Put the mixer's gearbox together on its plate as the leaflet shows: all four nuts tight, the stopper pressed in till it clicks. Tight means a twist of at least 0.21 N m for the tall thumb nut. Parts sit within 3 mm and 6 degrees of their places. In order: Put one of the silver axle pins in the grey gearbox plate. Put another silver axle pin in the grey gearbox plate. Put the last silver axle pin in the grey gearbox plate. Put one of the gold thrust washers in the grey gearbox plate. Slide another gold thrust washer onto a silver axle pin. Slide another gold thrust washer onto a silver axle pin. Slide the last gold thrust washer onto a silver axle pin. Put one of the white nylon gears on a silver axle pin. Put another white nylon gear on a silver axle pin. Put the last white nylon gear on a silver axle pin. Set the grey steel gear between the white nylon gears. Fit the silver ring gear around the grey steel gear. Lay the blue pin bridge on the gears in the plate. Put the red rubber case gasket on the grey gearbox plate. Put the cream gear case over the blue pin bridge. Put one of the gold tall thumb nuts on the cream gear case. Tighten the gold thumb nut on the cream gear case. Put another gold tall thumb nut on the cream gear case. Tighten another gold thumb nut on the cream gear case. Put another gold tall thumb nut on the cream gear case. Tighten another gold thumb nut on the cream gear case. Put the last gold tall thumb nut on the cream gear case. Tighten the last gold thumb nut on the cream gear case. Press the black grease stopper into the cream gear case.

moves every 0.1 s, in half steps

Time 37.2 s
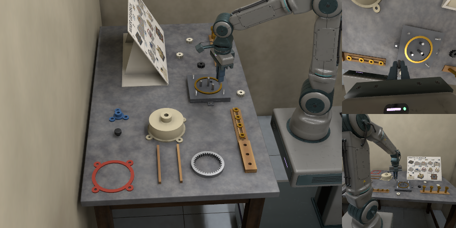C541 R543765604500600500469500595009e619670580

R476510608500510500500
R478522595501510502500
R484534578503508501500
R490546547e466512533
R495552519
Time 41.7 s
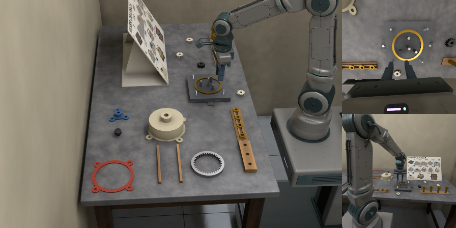C541 R545771609499600500488500599031e616670582

R549512399499520498500
R548520402499520498500
R545526405500520500500
R539532418500516500500
R529534438499512498500
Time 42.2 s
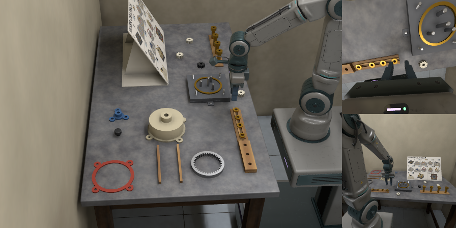C541 R557777587500600501504499600031e629669574

R515534466
R507528487
R502520499498502501500
R500512500
R500506500500500500500
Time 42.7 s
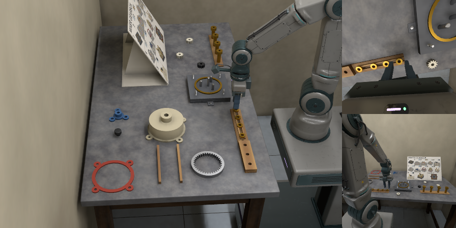C541 R558782584500600500507500600031e627669575

hold
hold
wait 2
R498514501
R498528501
R500532500
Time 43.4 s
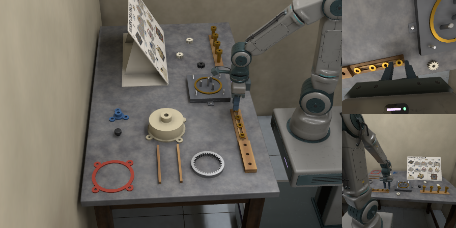C541 R558784584500600500507500600031e624670576

R500524500
R500514500
R500510500
hold
hold
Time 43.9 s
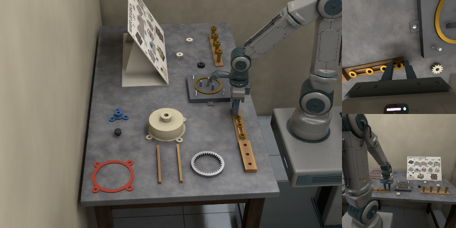C541 R558789584500600500507500600031e621670577

hold
R500500500500500500487
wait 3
R500500500500500500496
hold
hold
R500480500
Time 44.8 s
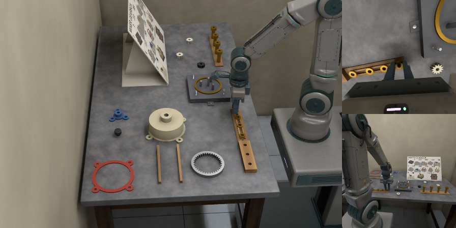C541 R558789584500600500507500600021e621670577

R498460504
R488448519500498500500
R475452537500496500500
R458454560500494500500
R448456575500492500500
